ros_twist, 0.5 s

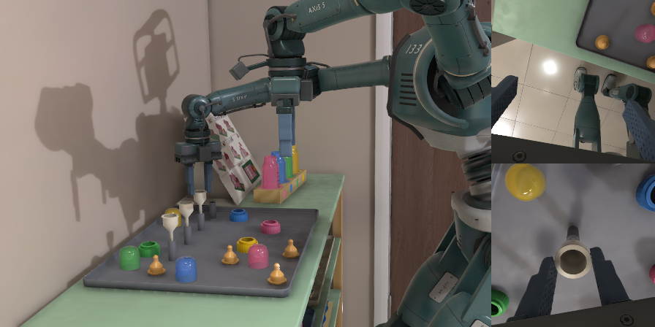R 619 -152 114, 0 0 -100, -81 -59 0, 36. L 367 273 294, 0 0 -100, 0 -100 0, 110. Base. Camera 300 1373 468, 13 -97 -19, -99 -12 -3

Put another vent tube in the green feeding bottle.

right_twist: {linear: {x: -0.005, y: -0.009, z: 0.098}, angular: {x: 0.00, y: 0.00, z: 0.00}}
right_gripper: {position: 0.033}
left_twist: {linear: {x: 0.000, y: 0.000, z: 0.000}, angular: {x: 0.00, y: 0.00, z: 0.00}}
left_gripper: {position: 0.110}
cmd_vel: {linear: {x: 0.000, y: 0.000}, angular: {z: 0.000}}
